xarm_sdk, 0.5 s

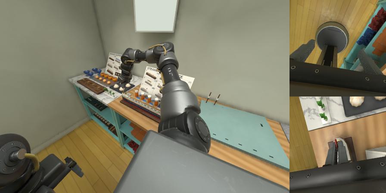R 579 -636 145, 38 -7 -92, -19 -98 0, 5. L 317 -20 189, 0 0 -100, 0 -100 0, 110. Base. Head -63 35. Camera 90 -79 552, 37 -73 -58, -89 -45 0
right.set_servo_cartesian([578.7, -635.7, 144.5, 180.0, -22.6, -10.7])
right.set_gripper_position(36)
left.set_servo_cartesian([316.7, -20.2, 189.2, -180.0, 0.0, 0.1])
left.set_gripper_position(850)
base.move(0.0, 0.0, 0.0)
head.move(-63.0, 35.4)

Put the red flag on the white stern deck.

right.set_servo_cartesian([577.9, -635.7, 135.0, 180.0, -23.2, -11.2])
right.set_gripper_position(0)
left.set_servo_cartesian([316.5, -19.9, 189.1, -180.0, 0.0, 0.1])
base.move(-0.1, 0.0, 0.0)
